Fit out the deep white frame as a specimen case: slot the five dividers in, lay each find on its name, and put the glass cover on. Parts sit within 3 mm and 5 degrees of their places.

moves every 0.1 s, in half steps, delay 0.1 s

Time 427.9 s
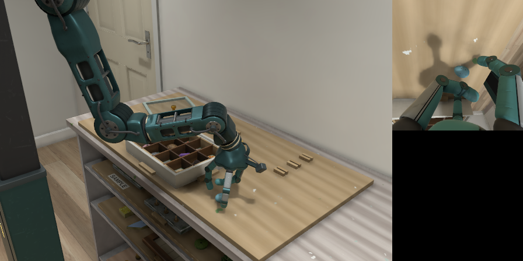C526 R518662478487599495407486465073t500529606i545526652m455526653e444609485

Rt500507514i482490509m518489508
Rt500508525i470483509m530483509
Rt500503527i472484507
Rt500499514
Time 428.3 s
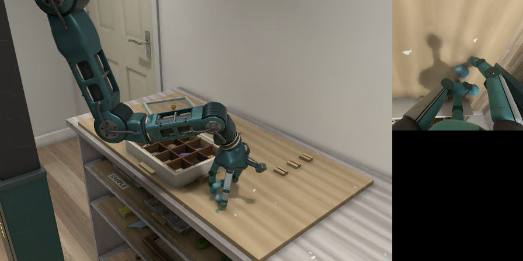C526 R518662478487599495407486465053t500536626i529517662m471517663e444609485

Rt500498504i490494499
Rt500501500i498499500
Ri495497499m506497498
Ri494496499m506496498
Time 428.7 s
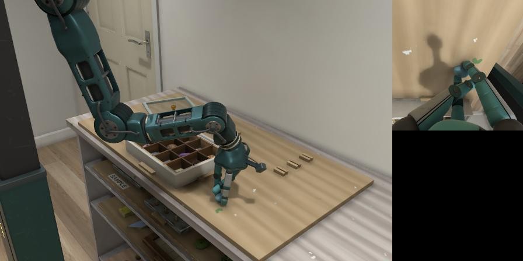C526 R518662478487599495407486465038t500535635i520512663m480511663e444609485

Ri493496498m506496498
Ri491495498m507496498
Ri491495497
Rt500499501i492495498
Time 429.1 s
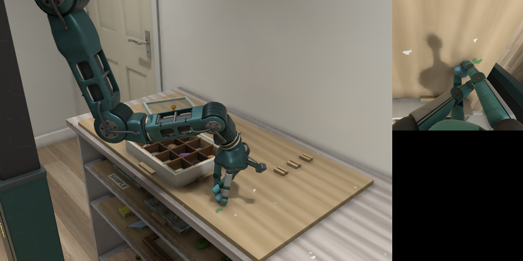C526 R518662478487599495407486465037t500535635i520511663m481511662e444609485

Ri496497499m505497499
hold
Rm505497499
hold
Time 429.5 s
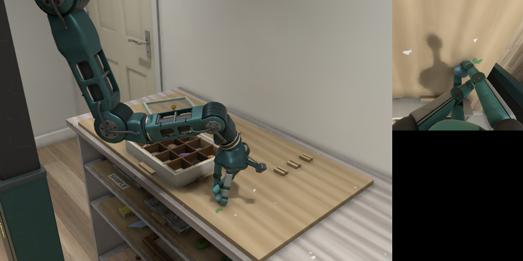C526 R518662478487599495407486465037t500534636i520512663m480511663e444609485

hold
Ri497498499m503498499
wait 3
R500498500
R500494500
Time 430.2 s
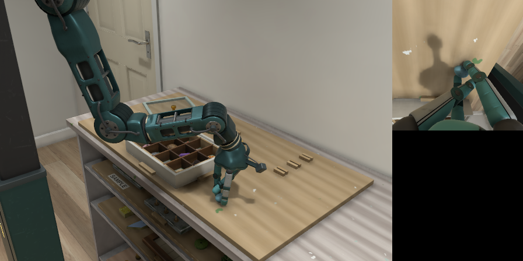C526 R518662478487599495407486465037t500534636i520512663m480511663e444609485

R500492500
R500490500
R500488500
R500482500
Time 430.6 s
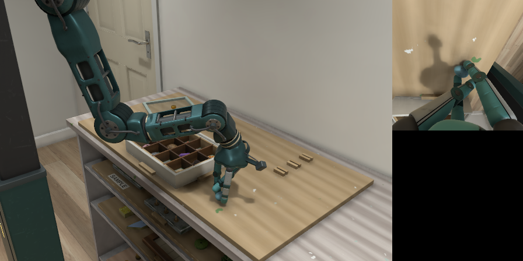C526 R518660478487599495407486465037t500534636i520512663m480511663e445609485

R500468500
R497454502
R488438515498492501500
R476430528498482501500
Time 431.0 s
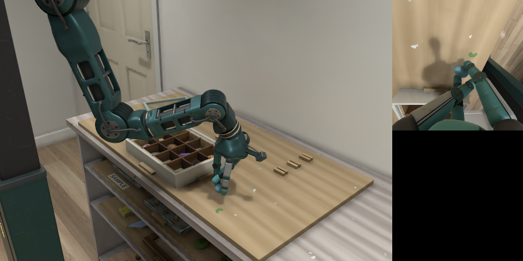C526 R518652479487599495408486464037t500534636i520512663m480511663e445609485

R461452543500472500500
R451482552501466502500
R447500557501464502500
R447502557501462502500
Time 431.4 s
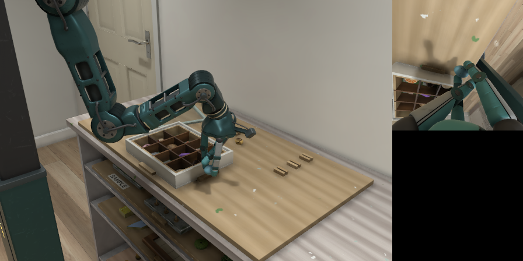C526 R509643489489599492418486445037t500534636i520512663m480511663e442610487

R449504556501464502500
R449504556500464500500
R449502556500464500500
R449502556501464502500
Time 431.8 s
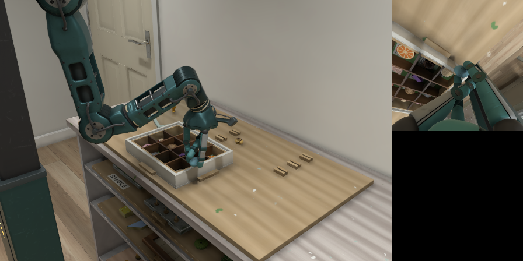C526 R497644501492599488437486424037t500534636i520512663m480511663e432611490

R449502556501464502500
R447502557501464502500
R449502556501464502500
R449502556501464502500
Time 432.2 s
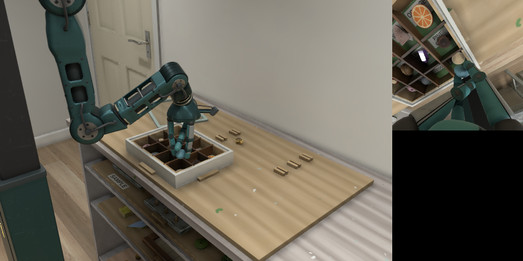C526 R486644514495599487460486409037t500534636i520512663m480511663e425612490

R453502551501466502500
R458502545501470502500
R470502535500478500500
R480502521500486500500
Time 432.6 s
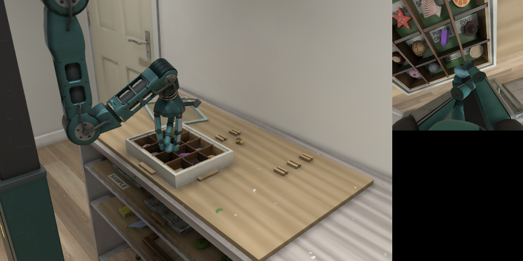C526 R476645524498599485483485403037t500534636i520512663m480511663e421612488

R491500508
hold
R500500500
R500500500501500502500
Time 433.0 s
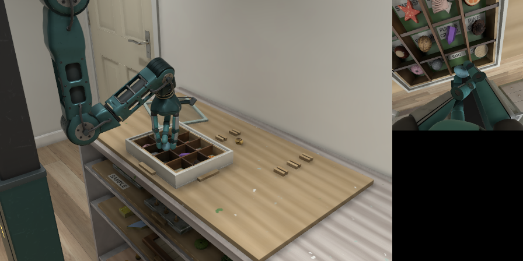C526 R475645526499599485487485402037t500534636i520512663m480511663e421612488

hold
hold
R501512502t500499501
R501528502
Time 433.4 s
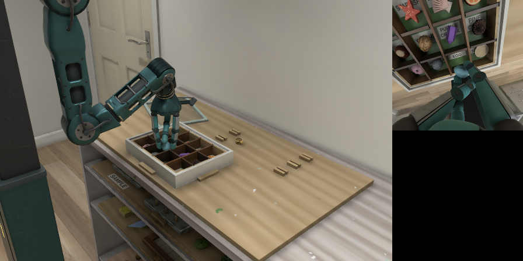C526 R475645526498599486487486402037t500534636i520512663m480511663e421612488

R501544502
R500554500t500499501
R500548500
R500536500t500499501
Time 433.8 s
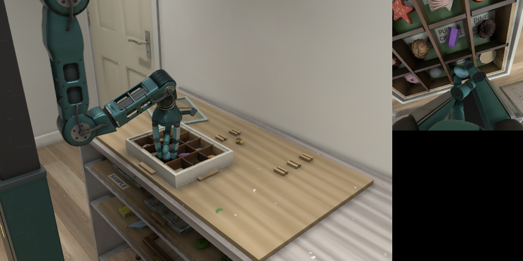C526 R475655527498599485487485402036t500533637i520512663m480511663e418612487

R500524500
R500516500
R500508500
hold
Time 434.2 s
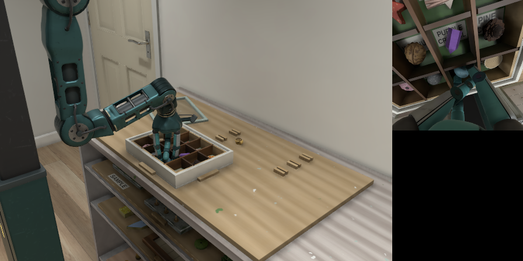C526 R475660527498599486487485402036t500532638i520512663m480511663e417612486

hold
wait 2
Rt500499501i507504501m494503501
Rm493504501
Ri507504501
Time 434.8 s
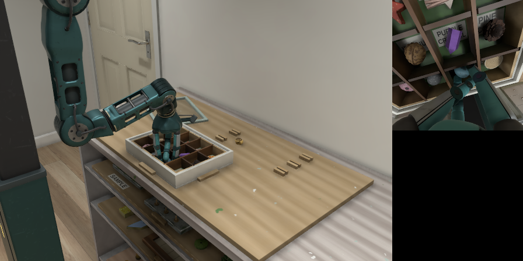C526 R475660527498599486487486402039t500532638i523513663m478513663e417612486

Rt500499501i507504501m493504501
hold
Rt500499501i507504501m493504501
Rt500499501i507504500m493504501
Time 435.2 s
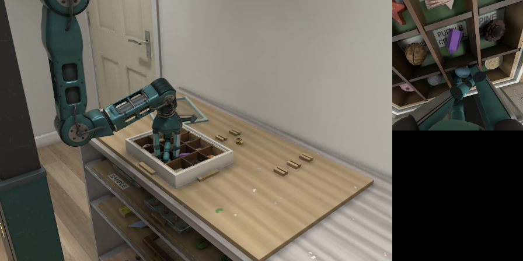C526 R475660527498599486487486402045t500531639i527516664m474515664e417612486

Rm493504500
Rt500499501m493504500
R499500498t500499501i504502500m494503500
Rt500499501i503502500m496502500
Rt500499501m497502500
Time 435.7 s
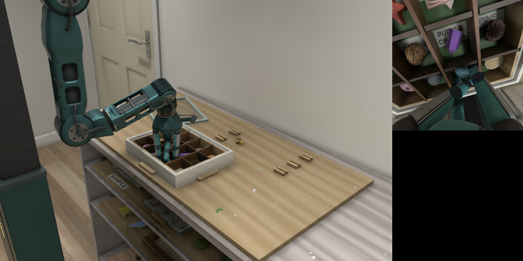C526 R475660527498599486487486402044t500529640i527516664m473515664e417612486

Ri502501500m498501500
R501496502t500499501
R501492502i502501500m498501500
R501486502t500499501
R500480500i502501500m498501500
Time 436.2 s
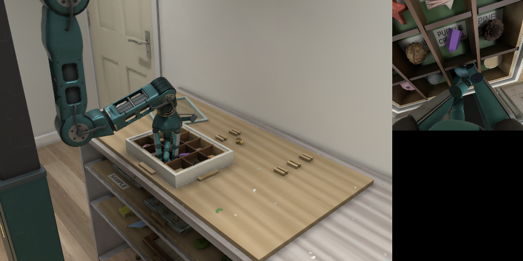C526 R475659527498599486487486402040t500528641i525514664m476514664e417612486

R500476500t500499501m498501500
R500474500i502501500
R498472501t500499501m498501500
R498474501i502501500
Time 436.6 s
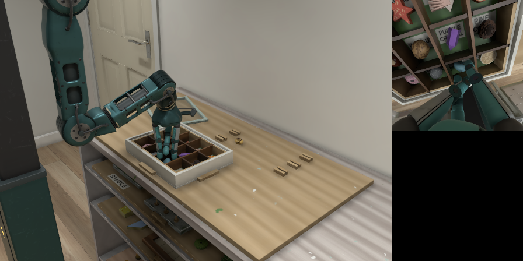C526 R475653527498599486487486402035t500527642i522513663m478512663e418612487

R500484500t500499501i502501500m498501500
Rm498501500
Rt500499501i502501500
Ri502501500m498501500
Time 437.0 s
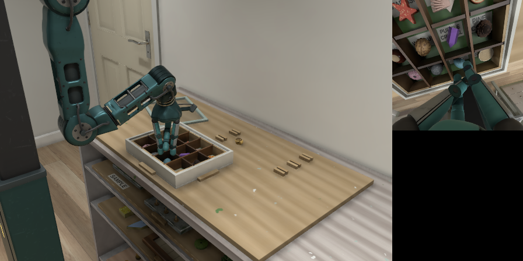C526 R475651527498599486487486402029t500526643i519511663m482510663e419612487

R500498500t500495502i507504501m493504501
R500486500i507504501
R501476502t500495501m493504501
R500474500t500494500i507504501m493504501
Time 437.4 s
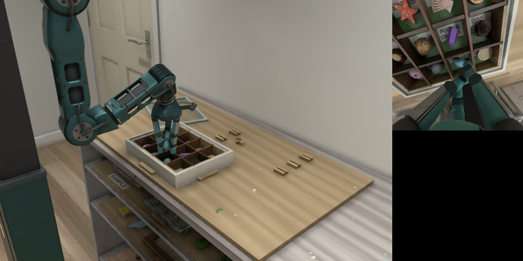C526 R475649527498599486487486402028t500522645i520512663m481511663e419612487

R500478500t500494500i507504501m493504501
Rt500494500i507504501m493504501
Rt500499497i507504500m493504501
Rt500502495i507504500m493504501
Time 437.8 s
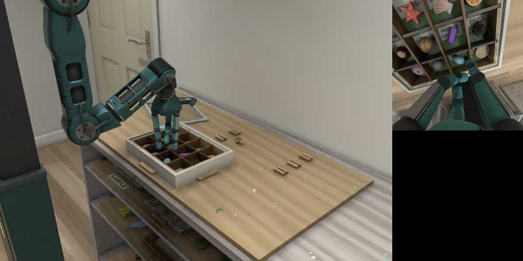C526 R475645527498599486487486402032t500515644i527515664m476514664e421612488

Rt500504493i507504500m493504500
R500498500t500505493m493504500
Rt500505493i507504500m493504500
R500500500t500504493i507504500
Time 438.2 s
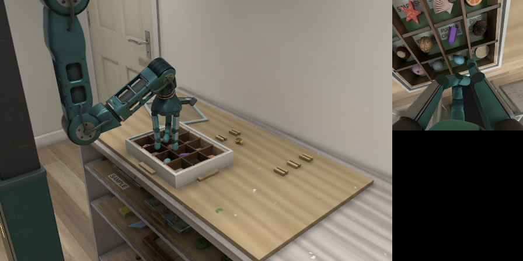C526 R475645527498599486487486402040t500520636i528516664m472516664e421612488

Rt500504493i507504500m493504500
Rt500503493i507504500m493504500
Rt500503493i507504500m493504500
Rt500503492i507504500m493504500
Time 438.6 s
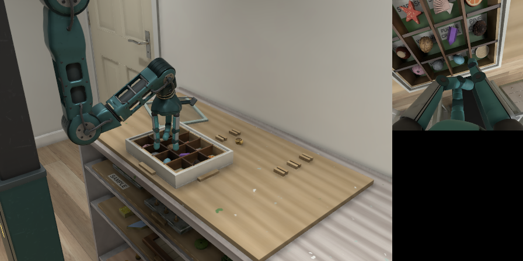C526 R475645527498599486487486402047t500525627i530518664m470517664e421612488

Rt500502492i507504500m493504500
Rt500502493i507504500m493504500
Rt500501496i507504500m493504500
Rt500500496i507504500m493504500
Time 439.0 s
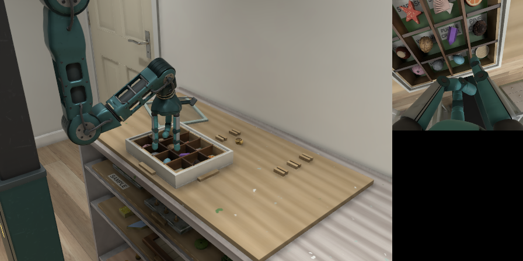C526 R475645527498599486487486402057t500528617i536521664m465520664e421612488

Rt500500497i507504499m493504499
Rt500500496i507504499m493504499
Rt500501496i507504499m493504499
Rt500501495
Rt500500495i507504499m493504499
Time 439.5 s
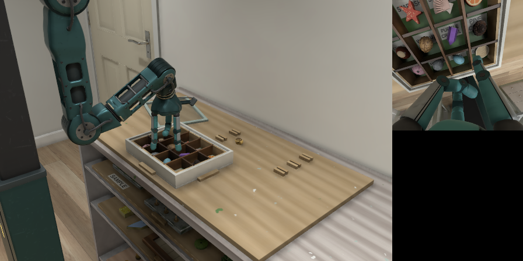C526 R475645527498599486487486402064t500528612i540523664m461523664e421612488

Rt500500495i507504499m493504499
R501500502t500500496i507504499m493504499
R513498508499494498500i507504499m493504499
R528494517499488498500i507504499m493504499
